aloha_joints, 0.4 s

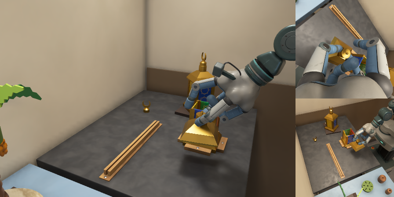R joints -96 121 -8 135 -16 15 75, 443 83 147, 64 0 -77, 0 -100 0, 24, tips 0 -23 158, 47 0 158, 0 20 158, 24 0 99. Torso joints 492. Base. Camera 332 645 414, 41 -84 -36, -90 -44 1
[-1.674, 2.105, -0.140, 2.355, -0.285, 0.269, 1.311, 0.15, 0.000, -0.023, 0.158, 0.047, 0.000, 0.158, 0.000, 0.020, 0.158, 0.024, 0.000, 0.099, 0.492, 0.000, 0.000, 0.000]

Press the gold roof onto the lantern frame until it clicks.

[-1.485, 2.181, -0.226, 2.169, -0.432, 0.550, 1.337, 0.06, 0.000, -0.014, 0.154, 0.047, 0.000, 0.158, 0.000, 0.003, 0.149, 0.023, 0.000, 0.099, 0.493, 0.000, 0.000, 0.000]
